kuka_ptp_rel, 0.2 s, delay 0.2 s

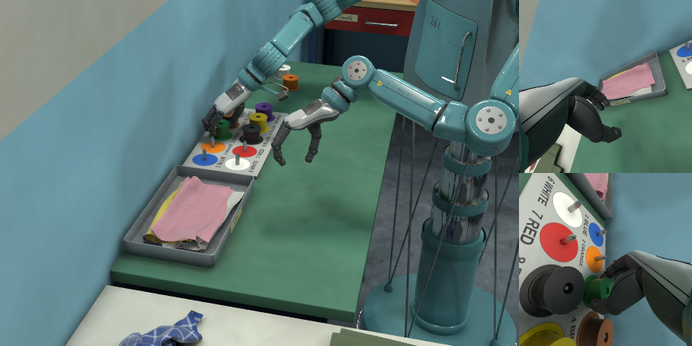R joints 50 39 -69 80 18 -53 32, 576 -292 36, 11 -39 -91, 96 29 -1, 41, tips 15 17 124, 21 73 125, 5 73 125. L joints 47 24 -53 99 13 -77 51, 554 109 148, 13 0 -99, -99 5 -13, 50, tips 15 -15 124, 21 -79 125, 4 -79 125. Torso joints 390. Base. Camera 1188 1389 917, -34 -80 -49, -92 38 2

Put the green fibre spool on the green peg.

R: PTP_REL {A1 -0.01, A2 0.03, A3 0.00, A4 0.08, A5 -0.02, A6 -0.04, A7 0.03}
R: GRIP(46.6)
R: SET_thumb({thumb_x -1.2, thumb_y -13.8, thumb_z 1.7})
R: SET_index({index_x 1.0, index_y 9.5, index_z 1.0})
R: SET_middle({middle_x 0.4, middle_y 7.2, middle_z 0.5})
L: PTP_REL {A1 -0.01, A2 0.03, A3 0.01, A4 0.07, A5 -0.01, A6 -0.03, A7 0.01}
L: GRIP(50.1)
